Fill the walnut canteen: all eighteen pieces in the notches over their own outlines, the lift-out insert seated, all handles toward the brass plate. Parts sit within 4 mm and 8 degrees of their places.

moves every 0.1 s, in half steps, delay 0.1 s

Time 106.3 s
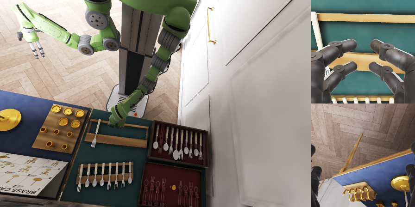C562 R346710429469595498573523435126t518426647i518574647m482574647r482426647e431690433 L482746323492600502599508491017t519517647i518483646m482484646r482517646e528705382

L409548512497500494500
L415554512498500496500
L427554509498500498500
L445548507498498498500
L461538505498498498500
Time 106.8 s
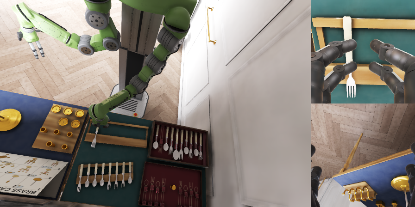C562 R345710429469595498573523435126t518426647i518574647m482574647r482426647e431690433 L459759325499600501600502492017t519517647i518483646m482484646r482517646e514699378

L478526502
L492512499498500500500
Le500488502
Le502490502
hold
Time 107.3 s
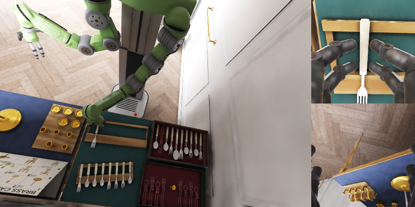C562 R346710429469595498573523435126t518426647i518574647m482574647r482426647e431690433 L454764325500600500600500492017t519517647i518483646m482484646r482517646e512697377

hold
hold
hold
L504514500
L506528501498500502500
L504530500
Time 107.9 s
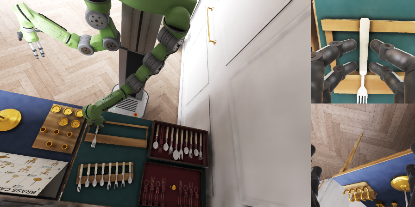C562 R346710429469595498573523435126t518426647i518574647m482574647r482426647e431690433 L455766325500600500600500492017t519517647i518483646m482484646r482517646e512698377

L504522500
hold
L502502502
hold
hold
Lt500497500i500501500m500502500r500498500
